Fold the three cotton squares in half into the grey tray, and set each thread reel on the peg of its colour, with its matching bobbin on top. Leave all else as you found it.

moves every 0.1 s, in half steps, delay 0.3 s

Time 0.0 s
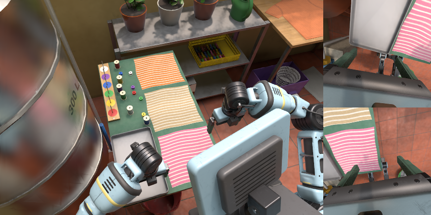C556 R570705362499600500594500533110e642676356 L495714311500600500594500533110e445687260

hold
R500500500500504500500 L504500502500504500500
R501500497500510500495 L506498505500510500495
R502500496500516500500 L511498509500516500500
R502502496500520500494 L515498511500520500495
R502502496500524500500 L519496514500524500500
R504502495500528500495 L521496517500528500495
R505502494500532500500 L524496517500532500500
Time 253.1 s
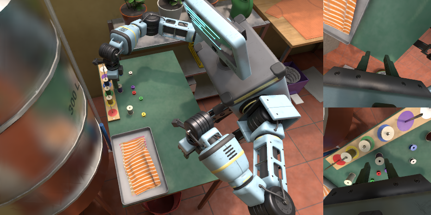C556 R450731444500600500499500600041e493684507 L536709335500600500580500560040e585676280

R500524500
hold
hold
hold
R500500500500500500497
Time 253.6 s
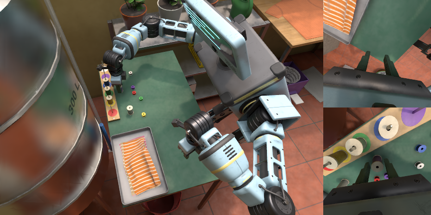C556 R451741444500600500499500600041e493688507 L536709334500600500580500560040e585676280

hold
R500500500500500500497
hold
R500500500500500500497
hold
R500500500500500500497
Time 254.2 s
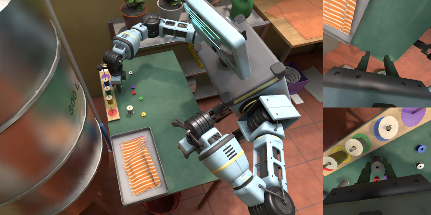C556 R451741444500600500499500600035e493688507 L536709334500600500580500560040e585676280

hold
R500500500500500500497
hold
R500500500500500500497
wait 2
R500482500
R498460501
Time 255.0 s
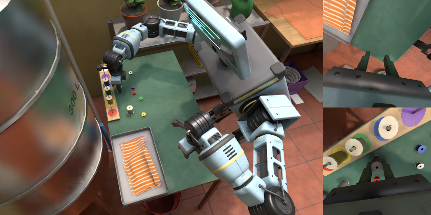C556 R451741444500600500499500600029e493688507 L536709334500600500580500560040e585676280

R498442501
R495436503e502466499
R486434515e503464498
R475436527
R464448537
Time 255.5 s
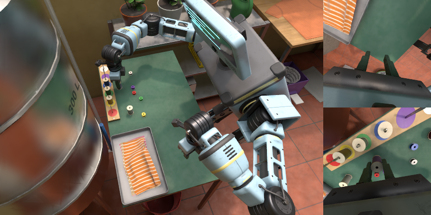C556 R450729445500600500499500600029e494683507 L536710334500600500580500560040e585676280

R458472545
R450482551
R447492553501498502500
R449500552
R452504550
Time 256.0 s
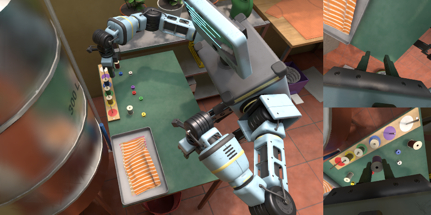C556 R440718455500600499499501600029e494677507 L536710334500600500580500560040e585675280

R459508543
R470508530
R484506516
hold
hold
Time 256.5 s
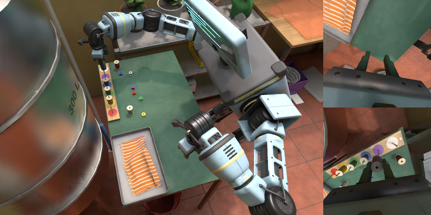C556 R428719467500600500498500600029e494678505 L536709334500600500580500560040e585675280

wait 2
R500502500
R502504499
R502508499
R500510500
R500512500
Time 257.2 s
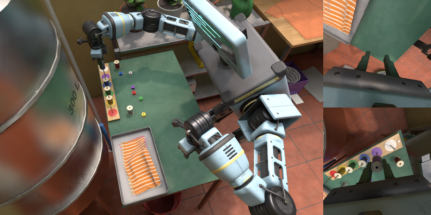C556 R428719468500600500498500600029e493678505 L536709334500600500580500560040e585675280

R500510500
R500510500
R500512500
R501512502
R500512500
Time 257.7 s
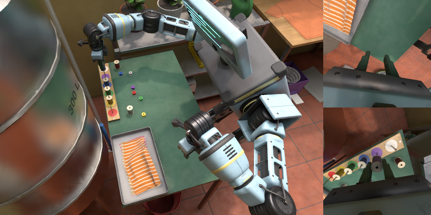C556 R428722468500600500498500600029e493679506 L536709334500600500580500560040e585675280

R500512500
R500510500
R500510500
R500510500
R500512500
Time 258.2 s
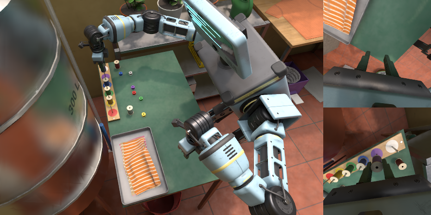C556 R428725468500600500498500600029e494681506 L536709334500600500580500560040e585675280

R500512500
R502512499
R500510500
R500510500
R500512500
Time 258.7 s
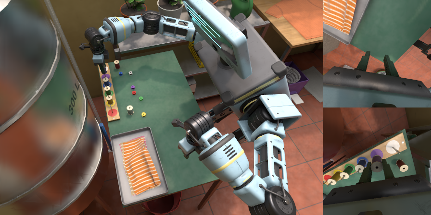C556 R428728468500600500498500600029e494682507 L536709334500600500580500560040e585675280

R500512500
R500510500
R500510500
R500512500
R500512500
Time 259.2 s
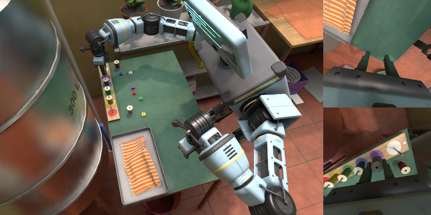C556 R428732468500600500498500600029e494684507 L536709334500600500580500560040e585675280

R500512500
R500512500
R500510500
R500510500
R500512500
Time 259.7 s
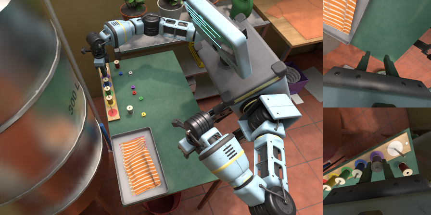C556 R428735468500600500498500600029e494685507 L536709334500600500580500560040e585675280

R500512500
R500510500
R500500500
hold
hold
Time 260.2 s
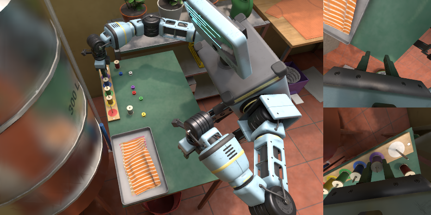C556 R428737468500600500498500600029e494686507 L536709334500600500580500560040e585675280

hold
hold
hold
R500500500500500500512
hold
hold
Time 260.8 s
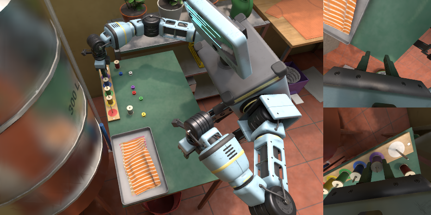C556 R428737468500600500498500600029e494686507 L536709334500600500580500560040e585675280

hold
R500498500
R500488500
R500472500
R500456500
R500446500
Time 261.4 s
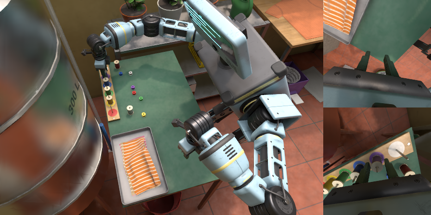C556 R428736468500600500498500600041e494686507 L536709334500600500580500560040e585675280

R500458500
hold
hold
hold
R500500500
